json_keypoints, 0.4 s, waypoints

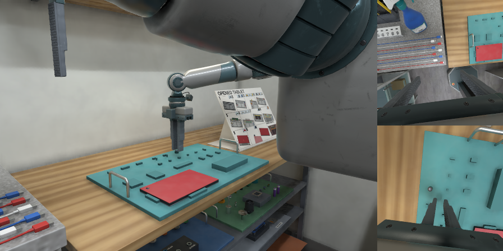R 664 -232 52, -1 0 -100, -100 3 1, 22. L 439 366 350, 0 0 -100, 0 -100 0, 128. Base. Camera -35 497 345, 65 -74 -20, -75 -66 0
{"right": {"points": [665.0, -232.8, 172.1, 684.6, -233.0, 51.8, 642.7, -231.7, 52.3]}, "left": {"points": [439.2, 366.0, 469.9, 439.1, 292.0, 349.9, 438.9, 440.0, 349.9]}, "base": [0.0, 0.0, 0.000]}

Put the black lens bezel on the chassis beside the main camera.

{"right": {"points": [701.8, -268.8, 156.4, 722.8, -269.5, 36.4, 680.8, -268.2, 36.4]}, "left": {"points": [439.5, 366.4, 469.4, 439.2, 292.3, 349.5, 439.0, 440.3, 349.3]}, "base": [0.2, 0.1, 0.000]}
